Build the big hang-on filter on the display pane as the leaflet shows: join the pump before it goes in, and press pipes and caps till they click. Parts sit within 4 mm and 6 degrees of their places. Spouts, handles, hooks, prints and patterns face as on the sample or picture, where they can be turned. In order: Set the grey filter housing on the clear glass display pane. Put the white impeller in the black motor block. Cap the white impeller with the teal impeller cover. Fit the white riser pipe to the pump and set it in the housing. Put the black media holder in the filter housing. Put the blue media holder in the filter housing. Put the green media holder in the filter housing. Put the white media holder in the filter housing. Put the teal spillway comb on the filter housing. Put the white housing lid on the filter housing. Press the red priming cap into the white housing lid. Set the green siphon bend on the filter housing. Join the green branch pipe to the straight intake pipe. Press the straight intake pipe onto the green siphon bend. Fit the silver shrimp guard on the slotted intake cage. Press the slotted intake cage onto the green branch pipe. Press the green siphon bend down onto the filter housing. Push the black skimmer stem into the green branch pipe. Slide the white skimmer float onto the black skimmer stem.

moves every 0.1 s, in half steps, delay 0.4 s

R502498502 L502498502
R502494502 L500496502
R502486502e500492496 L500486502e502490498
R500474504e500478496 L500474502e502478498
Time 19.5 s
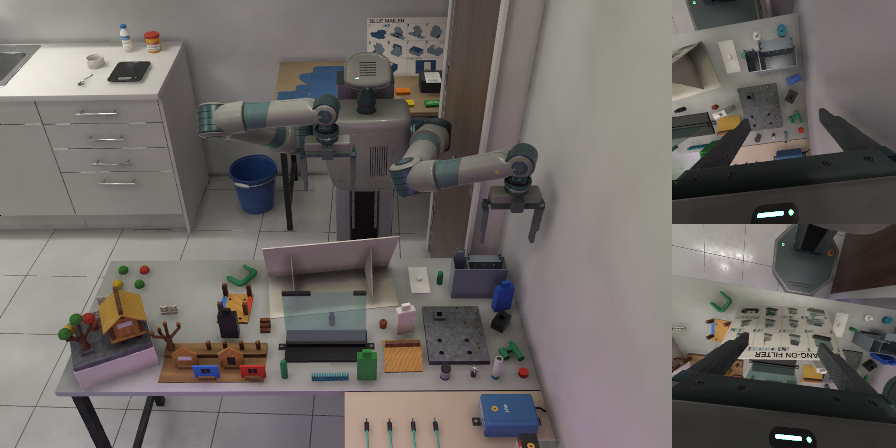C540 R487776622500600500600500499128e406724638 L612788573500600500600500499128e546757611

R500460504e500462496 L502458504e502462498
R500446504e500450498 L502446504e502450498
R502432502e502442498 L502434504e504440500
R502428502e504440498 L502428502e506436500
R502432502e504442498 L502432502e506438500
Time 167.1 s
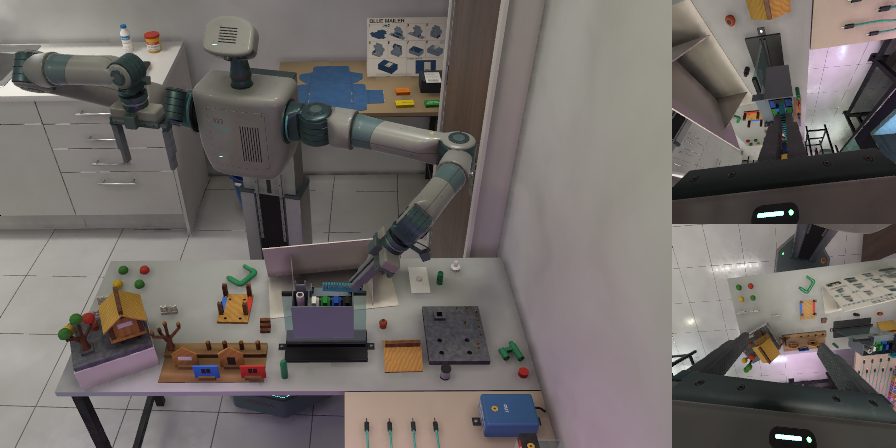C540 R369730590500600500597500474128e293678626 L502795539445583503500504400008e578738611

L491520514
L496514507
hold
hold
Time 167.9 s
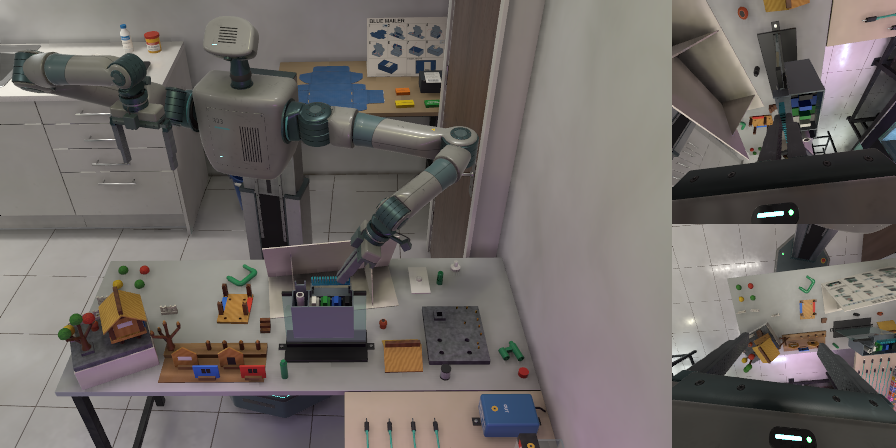C540 R369730590500600500597500474128e293678626 L495802551450586502500502400008e580737617

hold
L499504502
L500510502
L500516502
L500518502
L499518504
L499516504
hold
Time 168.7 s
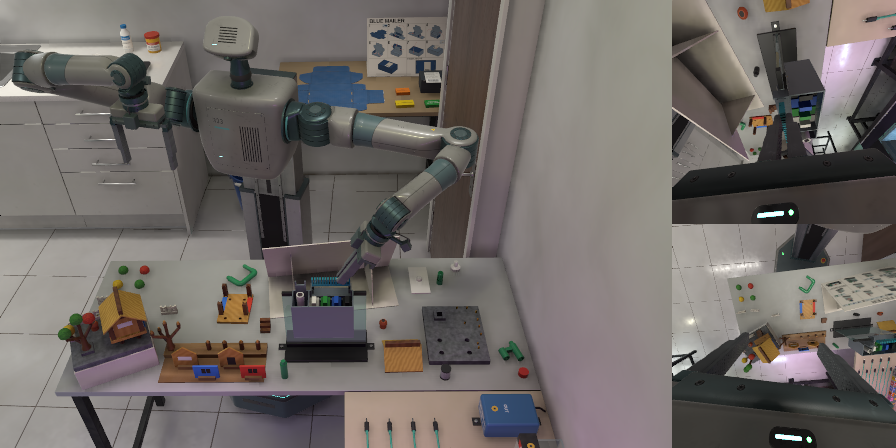C540 R369730590500600500597500474128e293678626 L495803550450586502500502400008e580738617

L499514504500500500500
hold
hold
hold
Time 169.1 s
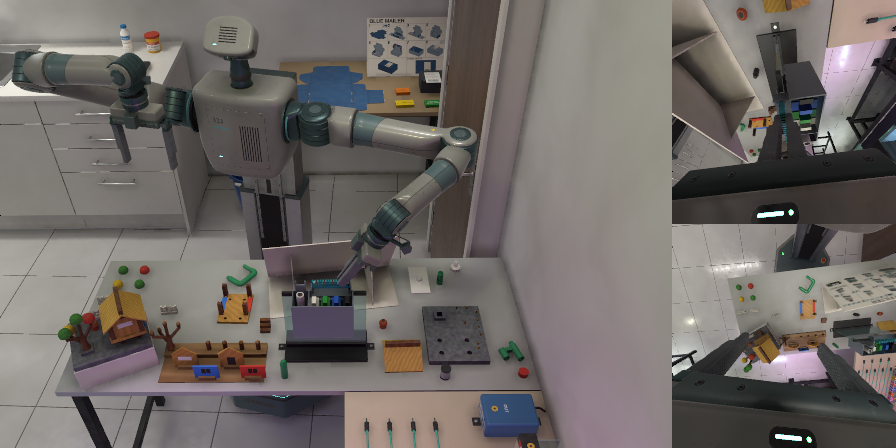C540 R369730590500600500597500474128e293678626 L495805550450586501500501400008e580738617

L499512504
L499508502
L499500502
L499494502
L499490502
L499486502
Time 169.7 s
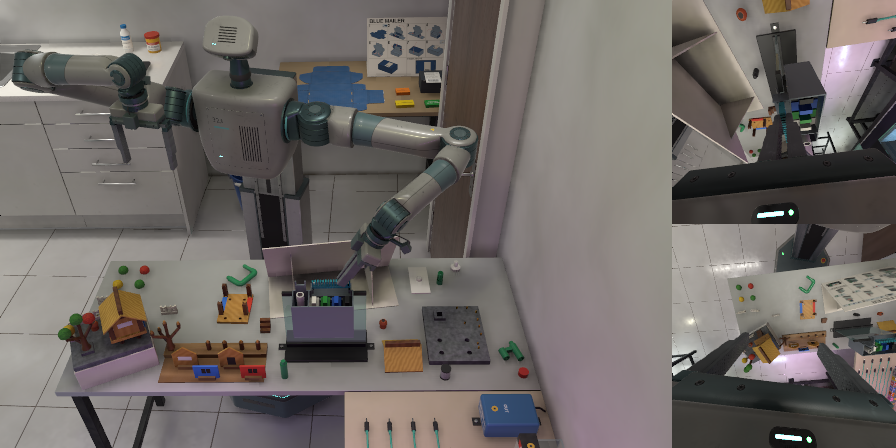C540 R369730590500600500597500474128e293678626 L495805550450587501500501400008e580738617

hold
hold
hold
hold
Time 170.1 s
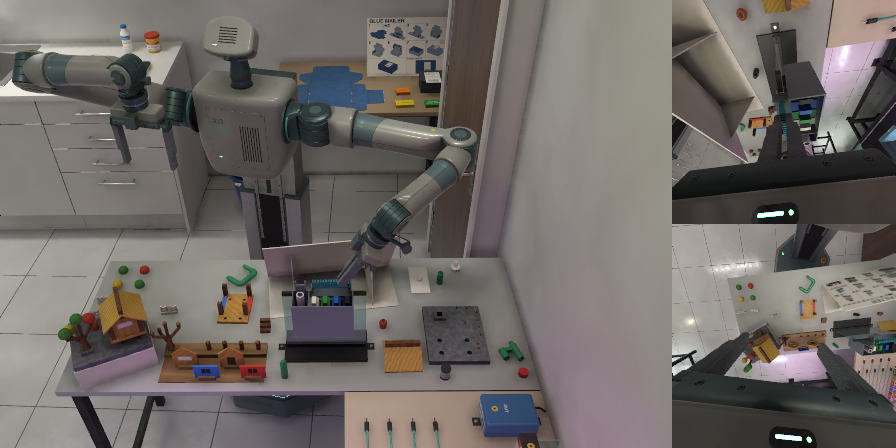C540 R369730589500600500597500474128e293678626 L495804550450586501500502400008e580738617

hold
hold
hold
L497498505
L495500505
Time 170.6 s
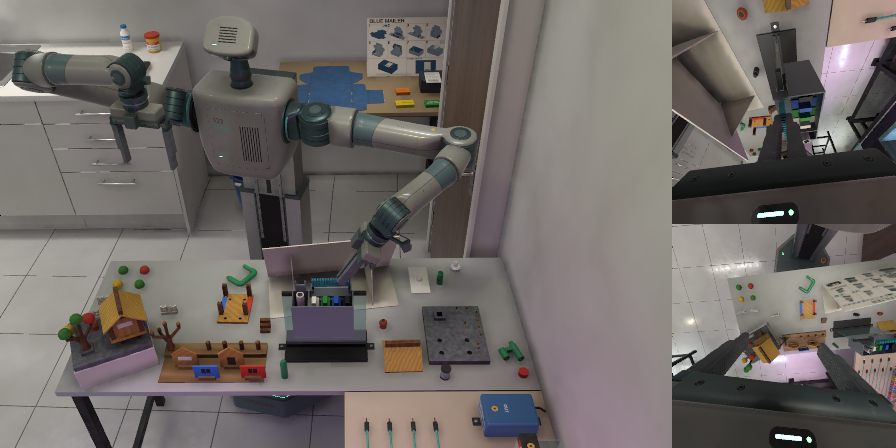C540 R369730590500600500597500474128e293678626 L495803550450586501500501400008e580738617

L495504505
L497508505
L497512503
L499514502
L499512502
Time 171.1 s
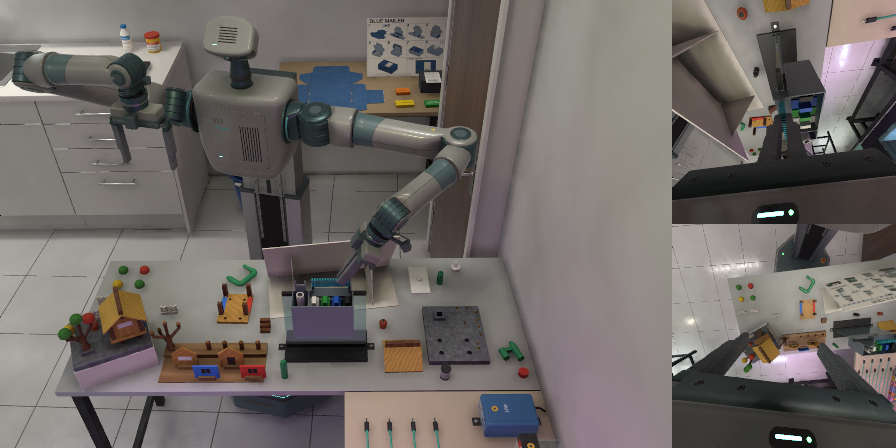C540 R369730590500600500597500474128e293678626 L495803551450586501500501400008e580738617

L499510502
hold
hold
hold
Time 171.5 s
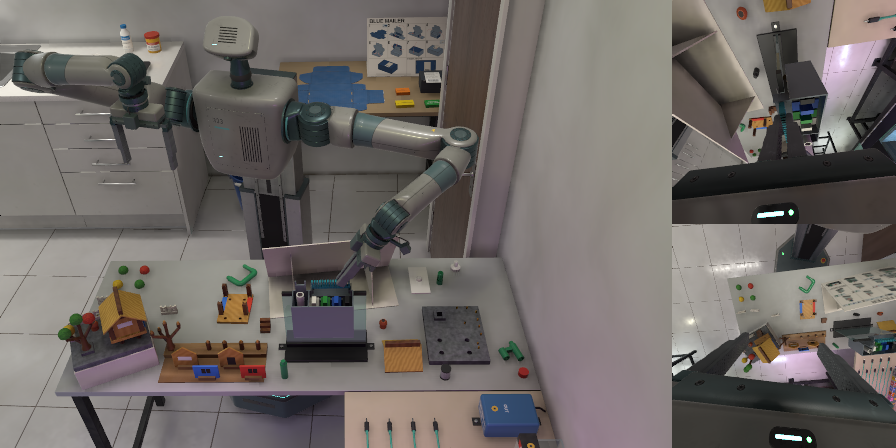C540 R369730590500600500597500474128e293678626 L495805551450586501500502400008e580738617

hold
L499502502
L499506502
L499510502
L499514504
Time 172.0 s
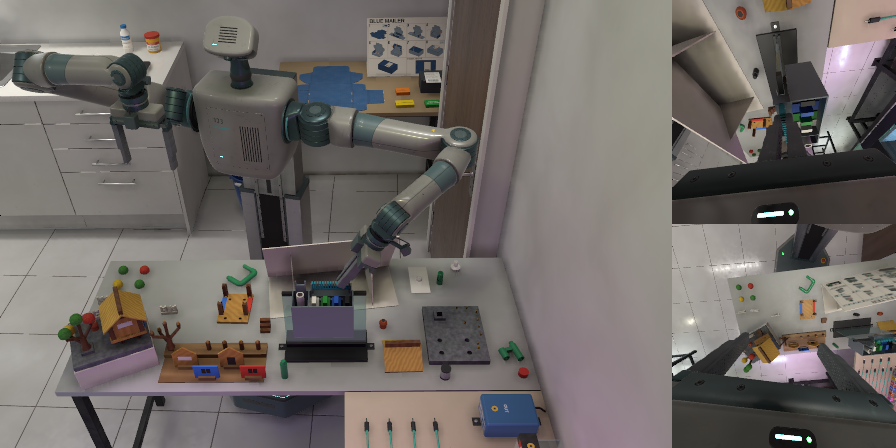C540 R369730590500600500597500474128e293678626 L495806551449586501500501400008e580738617

L497514505
L497512503
hold
hold
hold
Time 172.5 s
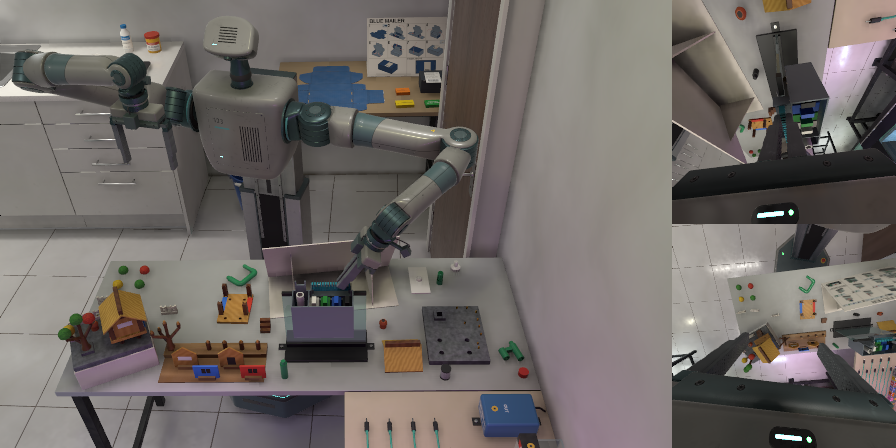C540 R369730590500600500597500474128e293678626 L495808551449586501500501400008e580738617

L499498502
L499498502500500498517
hold
L499496502
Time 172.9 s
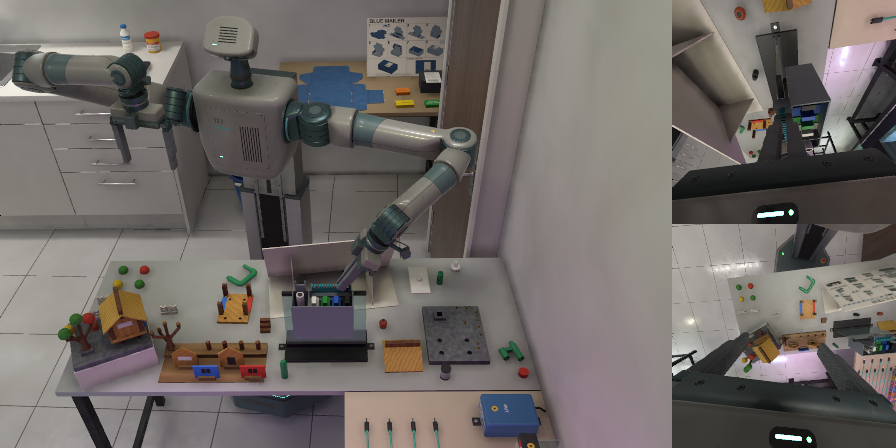C540 R369730590500600500597500474128e293678626 L495809551449586501500501400008e580738617

hold
hold
L499488502
L499478502
L499460502
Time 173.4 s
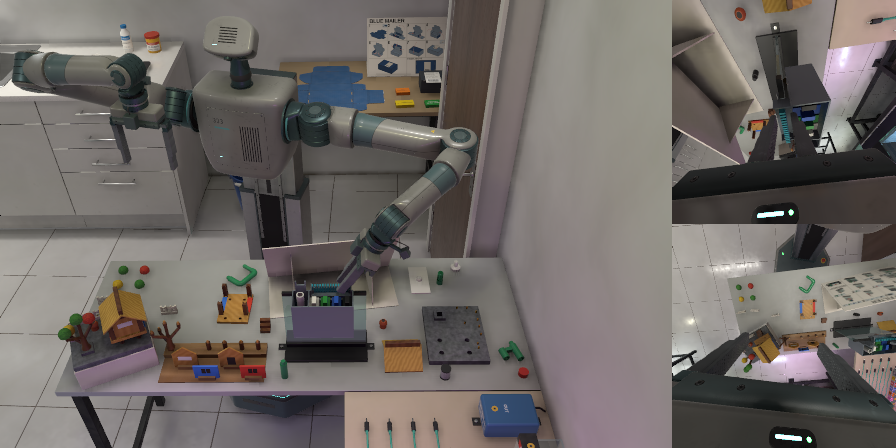C540 R369730590500600500597500474128e293678626 L495809551450586501500501400025e580738617

L501446504
L513436509500504498500
L527434516498510499500
L550446527495518497500e510496535
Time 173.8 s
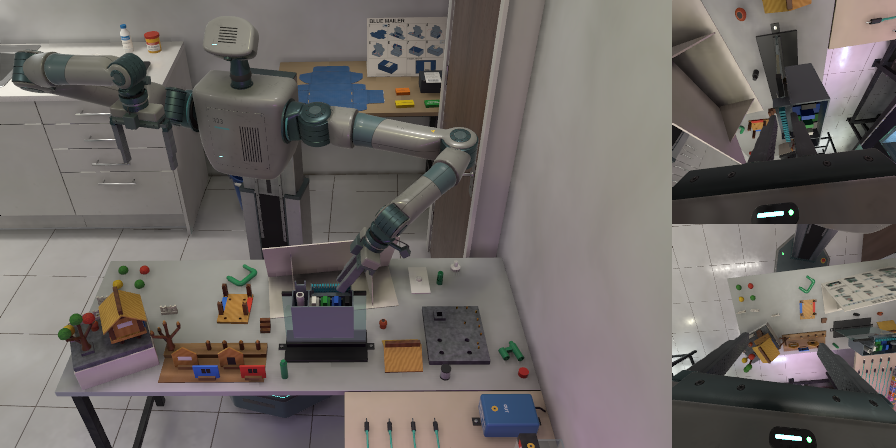C540 R369730590500600500597500474128e293678626 L495807551450587501500501400025e580738617

L575462537493526496524e516498550
Re501506498 L596480549490532494500e518502566
L609496558488538495500
L603518570487540499500
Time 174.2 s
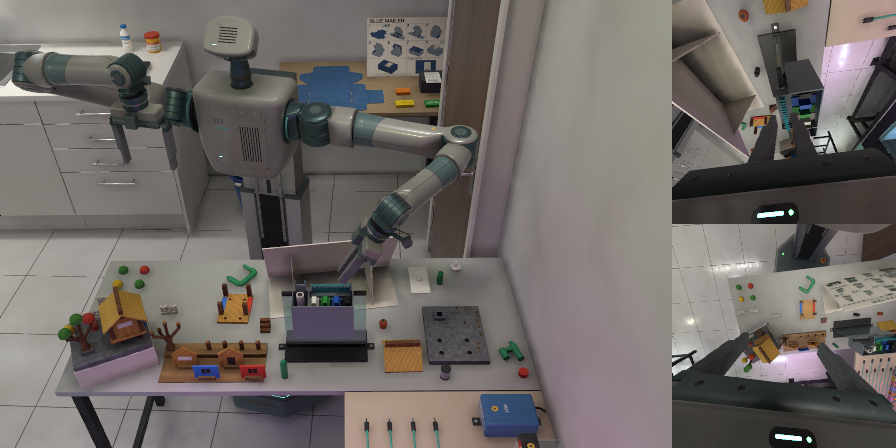C540 R369730590500600500597500474128e293678626 L496799551450587502498501400025e581737619

L594540576486540501500
Re501502496 L579560582485536506500e511500598
L566576585483528508500e511502604
L558586587483514508500
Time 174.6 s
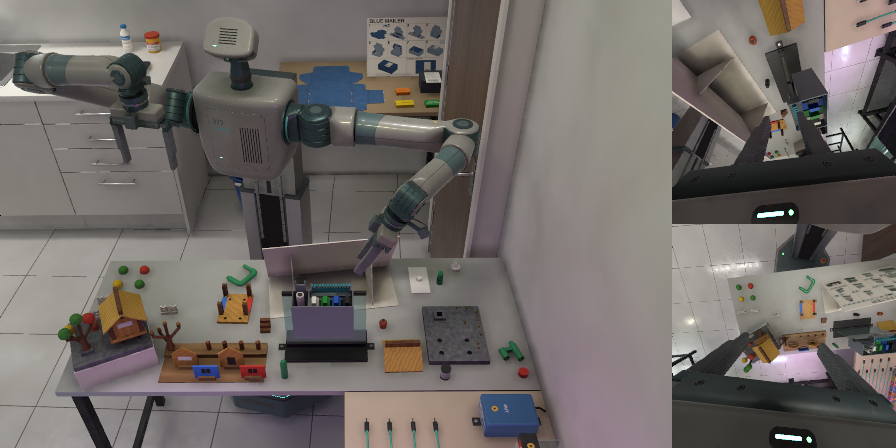C540 R369730590500600500597500474128e294679626 L510794558453588505482496402049e583736629

L554590588484498504500
L556592587489484497500
L558594587493474487500e491490609
L560596586497468480500e487486598
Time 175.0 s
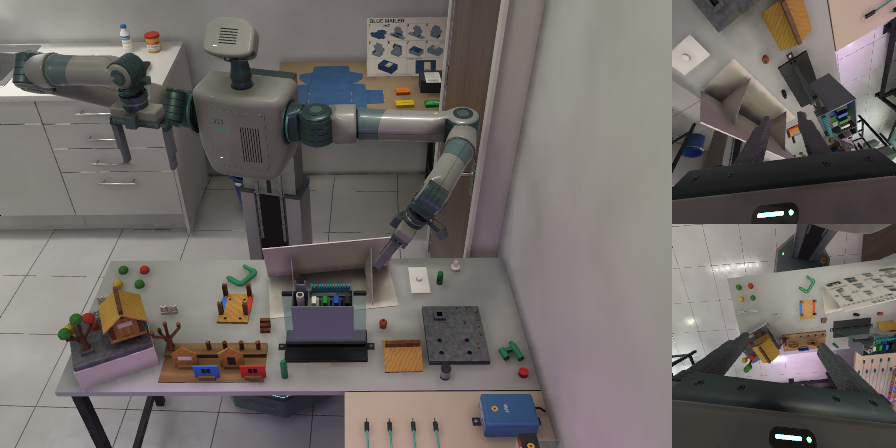C540 R369730590500600500597500474128e293679626 L524803570452588507463487408049e586736645

Re502500500 L560596586502466475500e487482581
L562598588505468470500e488478561
L565594589507470468500e488474546
L565596591508472465500e491476533
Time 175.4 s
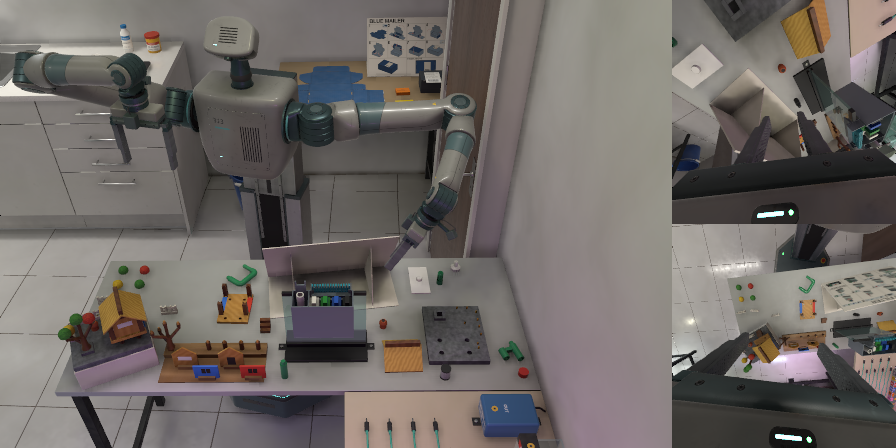C540 R369730590500600500597500474128e293679626 L534818583452588499467481407049e585735664

L566596593510474463500e494482518
L563592592511478462500e498494507
L562590588511480462500e500506502
L556582577510482467500
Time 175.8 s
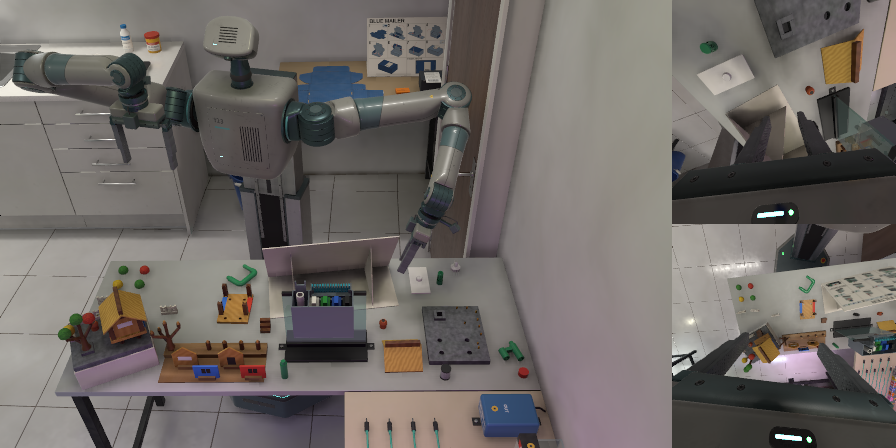C540 R369730590500600500597500474128e293678626 L544834597466594493482486403049e583732676

L547574565510486473500
L532558546507490480500
L519544528
L510528514
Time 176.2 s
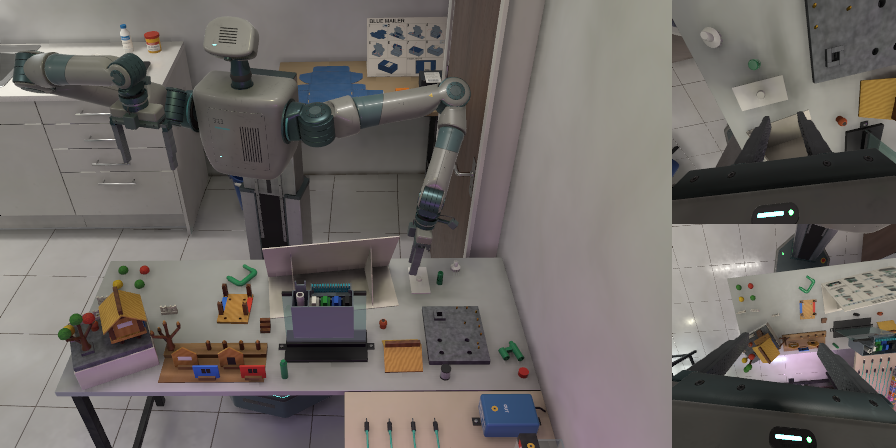C540 R369730590500600500597500474128e293679626 L554850611487599495494494400049e582730678

L504518507
hold
hold
hold
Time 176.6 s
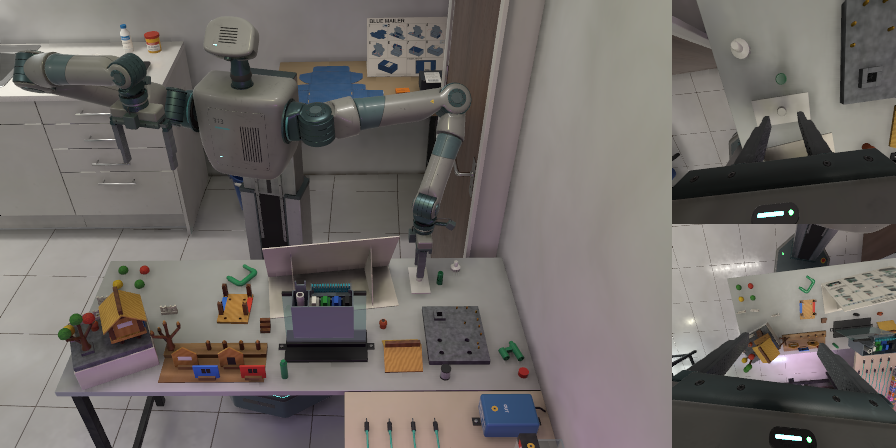C540 R369730590500600500597500474128e293679626 L560861620499600499500499400049e583734677

L499498502
hold
hold
hold
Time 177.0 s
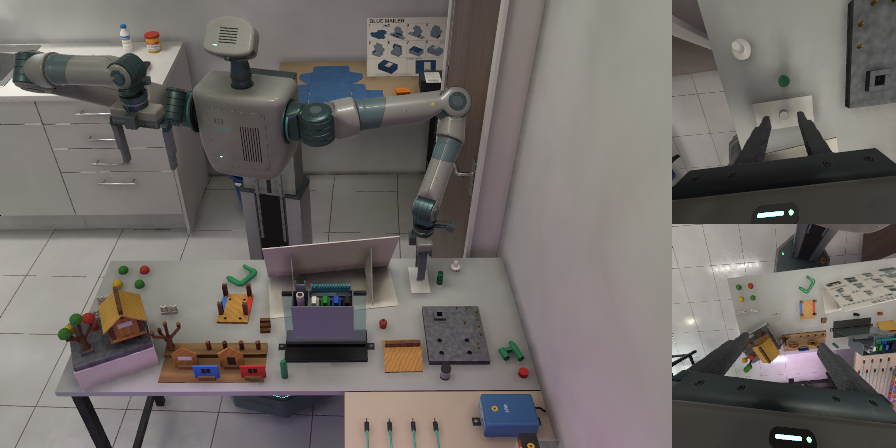C540 R369730590500600500597500474128e293679626 L561863620500600500500500400049e583735676

L499508502
L499518502
L499532502500498500500
L499538502
L499534502
L498524500
hold
L499504502
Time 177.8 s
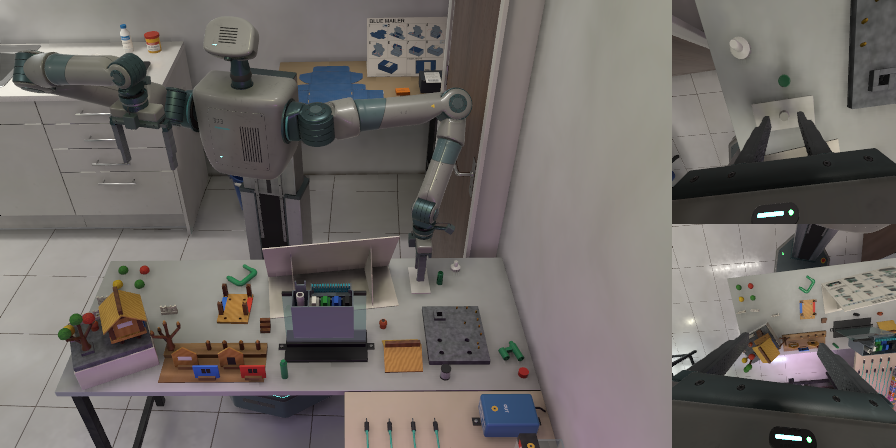C540 R369730590500600500597500474128e293679626 L561867621500600500501500400049e584737673

L499500502
hold
L499500502500500500460
L499498502500500500460
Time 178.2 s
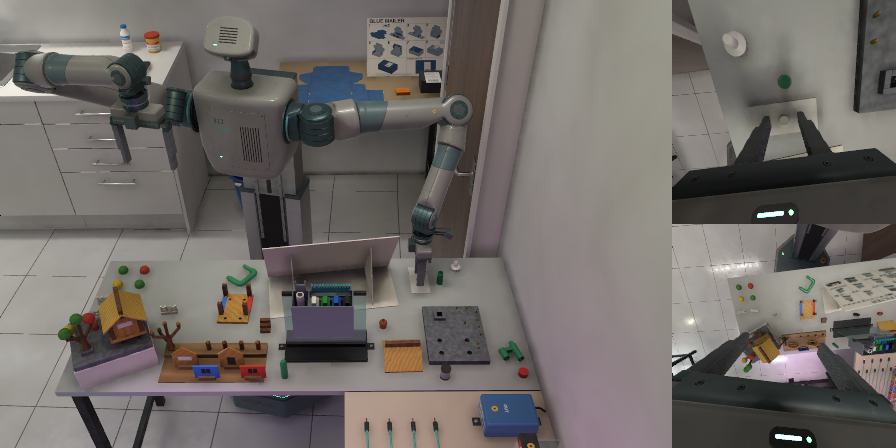C540 R369730590500600500597500474128e293679626 L561871620500600500501500400049e584739671

L499498502500500500465
hold
L499496502
L499490502
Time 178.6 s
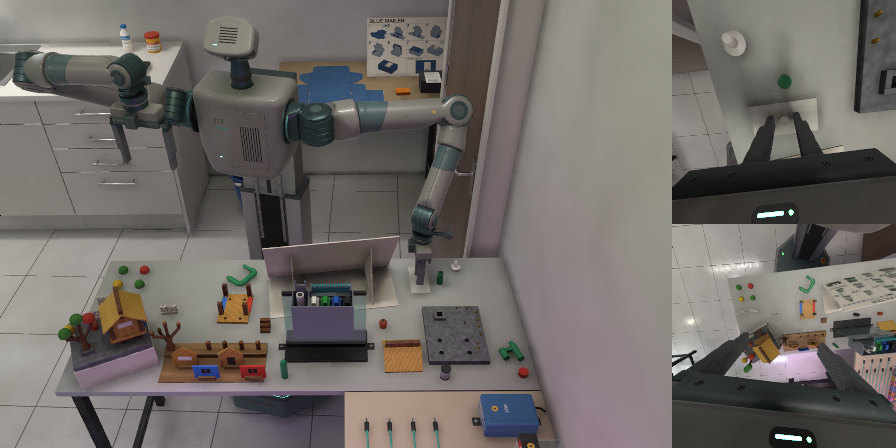C540 R369730590500600500597500474128e293679626 L561871620500600500501500400021e584739671

L499478502
L498460499500502500500
L496442493500504498500
L489422482500512498500
L482406469500518500500e495462514
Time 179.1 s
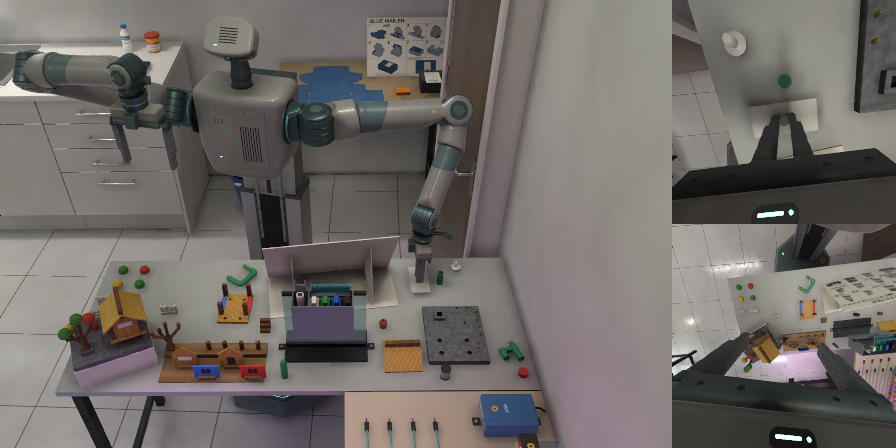C540 R369730590500600500597500474128e293679626 L561870621500600500501500400019e584739671

L472392453500528500500
L467386440500534500500
L461382431500540500500
L460380427500542500500
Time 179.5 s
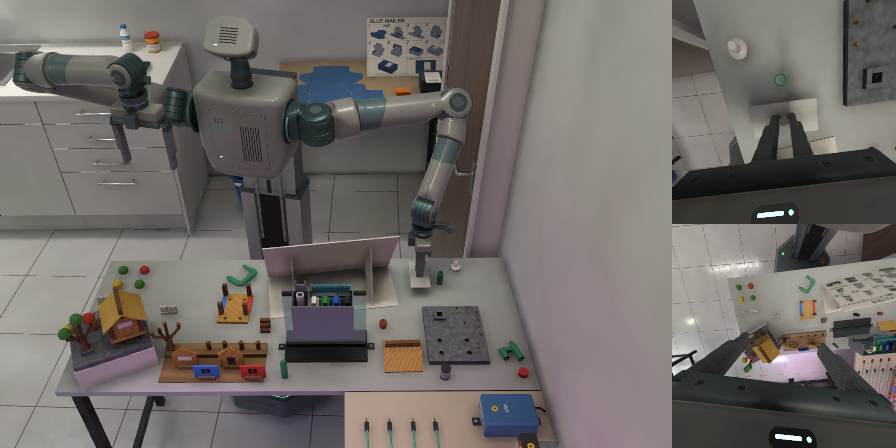C540 R369730590500600500597500474128e293679626 L560861619501600500498500400019e584735674

L457380426500544502500e505484468
L457380426500544502500e506494464
L457380426500544502500e506502455
L457380426500544500500e508502447
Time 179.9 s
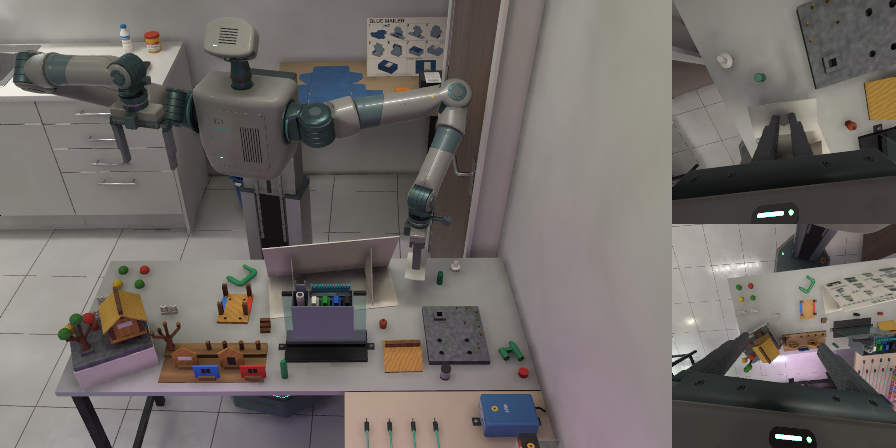C540 R369730590500600500597500474128e294679626 L555843609501600500480500402019e583729674

L457378426500544500500e507510437
L457380424500544500500e510514432
L452390421500544500500
L447404418500544500500
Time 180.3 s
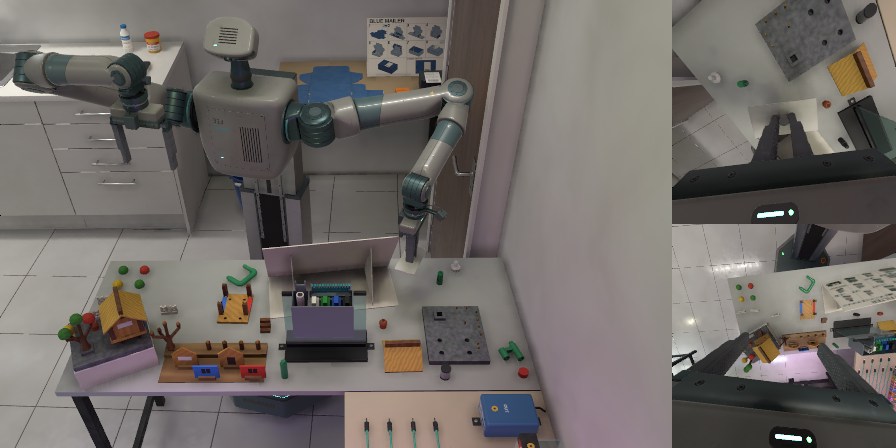C540 R369730590500600500597500474128e293679626 L549824597500600500457500410019e584726669

L435426411500544500500
L424448405500544502500
L412470398500544502500
L405486395500544502500
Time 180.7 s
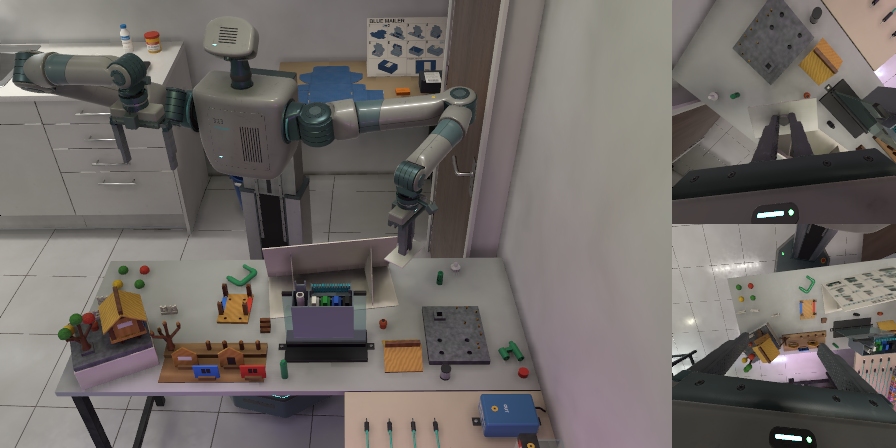C540 R369730590500600500597500474128e293678626 L541804583500600500434500425019e586729654

L402494394498544500500
L400496392498542500500
L400498394498542500500
L400498394498542500500
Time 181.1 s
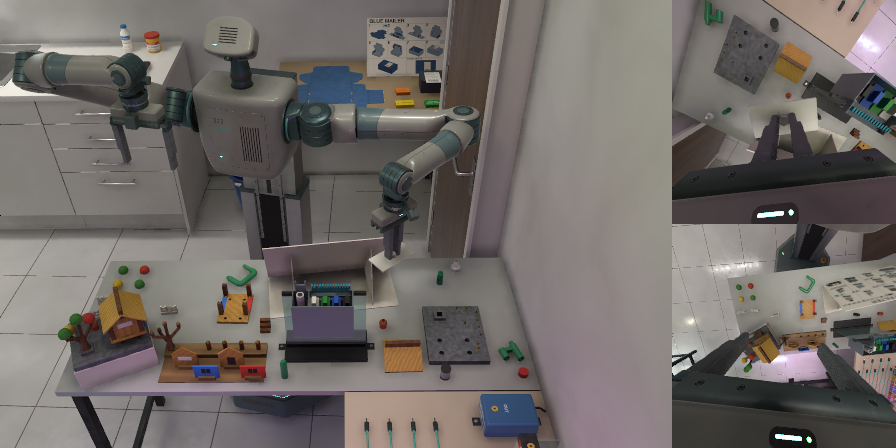C540 R369730590500600500597500474128e293678626 L530798569500600501419500441019e585732637

L399498399498544500500e427528361
L399498407498544500500e424518372
L402498433498542500500e429516394
L406502461498540500500e436512413
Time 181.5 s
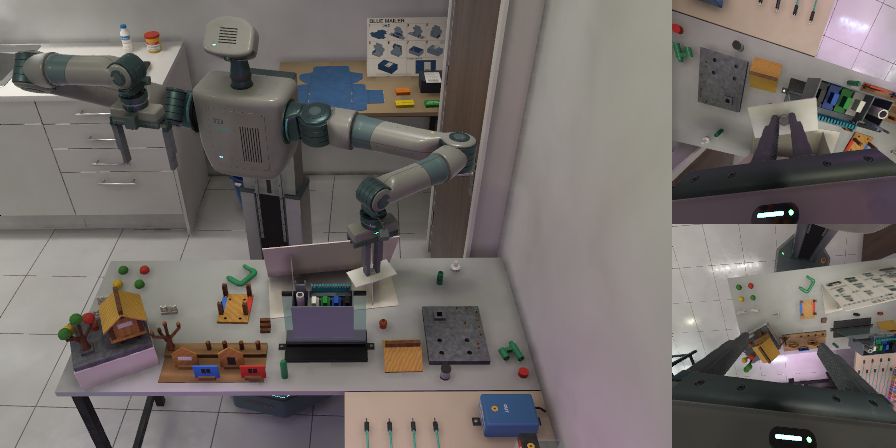C540 R369730590500600500597500474128e293678626 L513798549500600501407500464019e575739606

L420508495498534500500
L436516515498526500500
L458520522498516500500
L476522518500510500500
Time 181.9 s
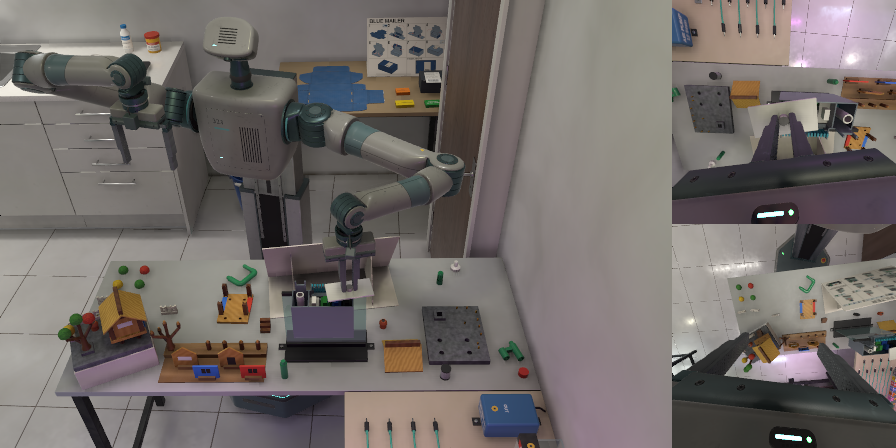C540 R369730589500600500597500474128e293678626 L499798537500600501401500485019e566742591

L488518511
L495512505
L497506503
hold
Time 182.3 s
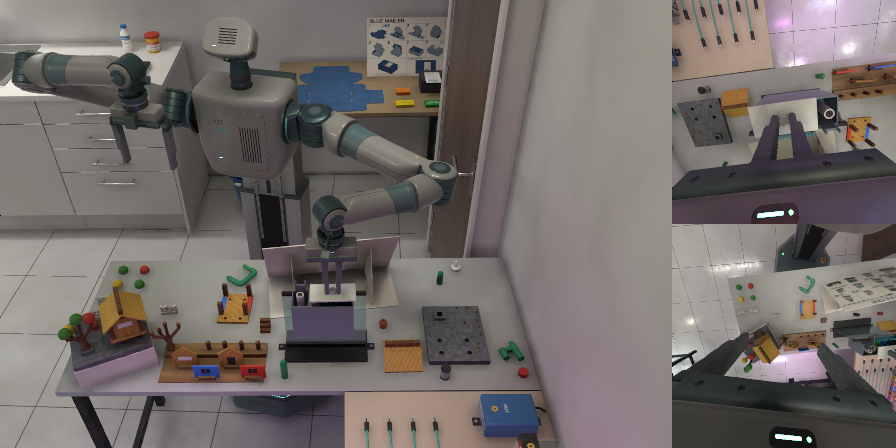C540 R369730590500600500597500474128e294678626 L489801538500600500400500499019e561743583

hold
hold
hold
hold
